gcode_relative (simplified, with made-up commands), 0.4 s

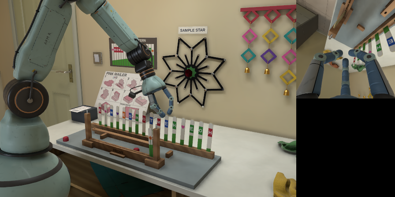R 409 -210 217, 7 -46 -89, 99 15 1, 18, tips 0 -17 146, 15 8 147, -15 8 147. Base. Camera -364 -849 522, 71 66 -24, 68 -73 -2

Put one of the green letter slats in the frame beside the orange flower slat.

G91 G1 X80.7 Y-31.6 Z-3.0 A7.6 B1.2 C-0.3 S17.9
